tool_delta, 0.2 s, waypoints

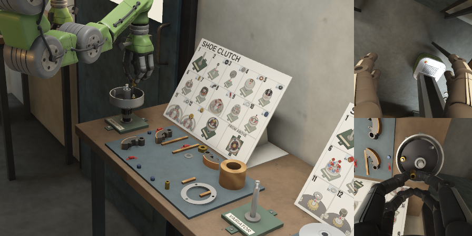R -95 597 1540, 0 100 -2, -73 1 68, 6, tips 18 -11 147, 18 11 147, -18 6 146, -18 -5 146. L -403 594 1816, 0 100 0, 82 0 -58, 126, tips 18 74 147, 18 -74 147, -18 -74 147, -18 74 147. Base. Camera 762, 2 43 90, 100 -5 0

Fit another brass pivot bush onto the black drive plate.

R480526509499499490494t500510496i500485494m500489495r500511495 L500500500500500500500 B500500500
